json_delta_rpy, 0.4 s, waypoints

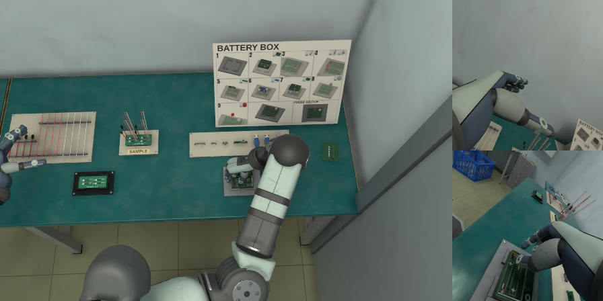R 398 -318 43, -17 21 -96, 46 88 11, 7, tips 13 25 104, 13 53 105, 6 37 61, -8 34 55. L 526 147 388, 29 -95 -9, -95 -28 -13, 81, tips 13 10 103, 18 -89 104, 3 -89 105, -11 -90 102. Base. Camera -4 -146 1279, 38 -14 -92, -33 -94 0

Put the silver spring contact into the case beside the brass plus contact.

{"right": {"position": {"x": 8.3, "y": -0.9, "z": 15.9}, "rotation": {"roll": -0.5, "pitch": 0.2, "yaw": -7.8}, "grip": 0.07, "thumb": {"thumb_x": -0.3, "thumb_y": 0.7, "thumb_z": -0.6}, "index": {"index_x": -0.1, "index_y": 0.0, "index_z": 0.0}, "middle": {"middle_x": 0.0, "middle_y": 0.0, "middle_z": 0.2}, "ring": {"ring_x": 0.0, "ring_y": 0.0, "ring_z": 0.1}}, "left": {"position": {"x": -0.2, "y": 0.1, "z": 0.1}, "rotation": {"roll": 0.0, "pitch": -0.1, "yaw": 0.0}}, "base": {"forward": 0.1, "left": -0.1, "turn_left": 0.0}}
